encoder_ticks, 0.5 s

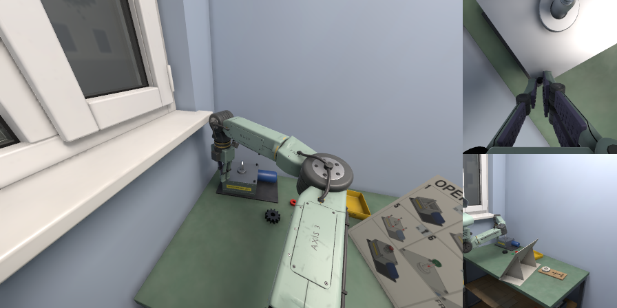R joints 20 106 -87 82 -74 96 91, 750 222 100, -1 -1 -100, -45 -89 1, 9. Torso joints 602. Base. Camera 242 27 536, 82 26 -51, 30 -95 0
2271,3258,1059,2982,1206,3135,3078,9,602,0,0,2048

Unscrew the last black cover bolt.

2278,3217,1107,2989,1156,3174,2297,0,602,0,0,2048
